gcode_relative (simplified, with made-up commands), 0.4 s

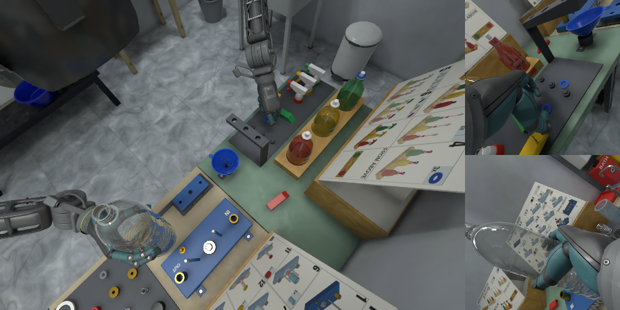R 498 -197 240, 52 85 9, 85 -52 -7, 74, tips 12 3 124, 21 92 125, 4 92 125, -12 95 122. L 426 301 21, 0 0 -100, -90 44 0, 22, tips 17 -22 106, 17 -73 107, 6 -44 75, -10 -40 66. Base. Camera 697 -78 710, -34 24 -91, 73 68 -9

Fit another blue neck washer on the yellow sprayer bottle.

T1 G91 G1 X0.0 Y0.0 Z0.0 A0.0 B0.0 C0.0 S58.8
T2 G91 G1 X-0.1 Y0.6 Z-5.8 A-0.1 B0.2 C0.0 S21.7
